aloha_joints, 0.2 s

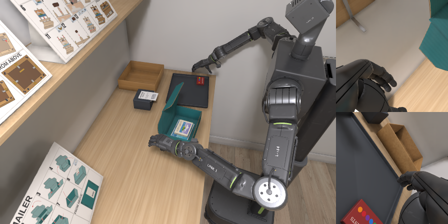R joints 87 73 -124 95 44 -20 37, 515 -415 903, 10 -18 -98, 95 32 4, 81, tips 13 -25 94, 17 104 95, 4 104 96, -11 104 93, -24 100 76. L joints -22 63 2 117 18 -19 43, 491 351 982, 52 -9 -85, -84 14 -53, 36, tips 13 -15 104, 18 -64 106, 4 -63 105, -11 -64 102, -23 -66 92. Torso joints 811. Base. Camera 212 898 1763, 28 -67 -69, -92 -40 1
[-0.378, 1.092, 0.030, 2.037, 0.306, -0.335, 0.752, 0.45, 0.013, -0.015, 0.104, 0.018, -0.064, 0.106, 0.004, -0.063, 0.105, -0.011, -0.064, 0.102, -0.023, -0.066, 0.092, 1.517, 1.268, -2.157, 1.660, 0.760, -0.341, 0.652, 1.00, 0.013, -0.025, 0.094, 0.017, 0.104, 0.095, 0.004, 0.104, 0.096, -0.011, 0.104, 0.093, -0.024, 0.100, 0.076, 0.811, 0.000, 0.000, 0.000]

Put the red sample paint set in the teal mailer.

[-0.378, 1.092, 0.030, 2.036, 0.306, -0.335, 0.752, 0.45, 0.013, -0.014, 0.104, 0.018, -0.064, 0.105, 0.004, -0.064, 0.105, -0.011, -0.064, 0.102, -0.023, -0.066, 0.092, 1.391, 1.235, -2.092, 1.544, 0.663, -0.290, 0.775, 1.00, 0.012, -0.026, 0.093, 0.018, 0.104, 0.094, 0.004, 0.104, 0.096, -0.010, 0.105, 0.093, -0.024, 0.101, 0.075, 0.812, 0.000, 0.000, 0.000]
